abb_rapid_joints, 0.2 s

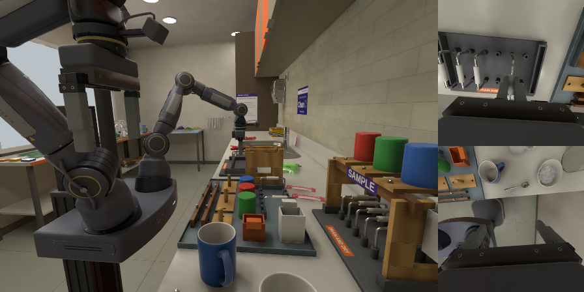R joints -18 -19 -21 96 -27 100 -8, 260 -384 304, 0 0 -100, 0 -100 0, 110. L joints 24 19 2 91 -21 64 -14, 436 418 109, 0 0 -100, 0 -100 0, 11. Torso joints 533. Base. Camera 467 -680 341, -13 98 -18, 99 13 -3
T_ROB_R: MoveAbsJ [-17.9,-19.1,-21.2,95.6,-27.3,100.2,-7.7], vmax, fine, tool0;
T_ROB_R: g_MoveTo 110.0;
T_ROB_L: MoveAbsJ [23.7,19.0,2.1,90.7,-21.4,64.0,-13.7], vmax, fine, tool0;
T_ROB_L: g_MoveTo 10.6;
Set_torso [532.9];
Set_base [0.0,0.0,0.0];

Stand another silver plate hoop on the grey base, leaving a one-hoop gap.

T_ROB_L: MoveAbsJ [24.0,19.6,1.8,91.2,-21.5,62.8,-13.3], vmax, fine, tool0;
T_ROB_L: g_MoveTo 0.0;
